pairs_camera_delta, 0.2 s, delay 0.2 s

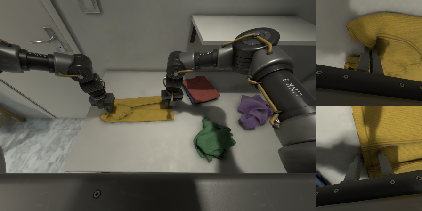R 73 0 687, 0 58 82, -99 10 -7, 36. L -283 25 660, 2 58 81, 100 -4 0, 4. Base. Head 0 54. Camera 573, 0 -58 -81

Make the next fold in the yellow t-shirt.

R: position x=-3 y=+1 z=+2 rotation rx=+0.0 ry=+0.1 rz=-0.1 grip=-9 | L: position x=+0 y=+0 z=+1 rotation rx=-0.1 ry=+0.0 rz=+0.0 grip=-3 | base forward=+0 left=+0 turn_left=+0.0 | head pan=+0.0 tilt=-0.1
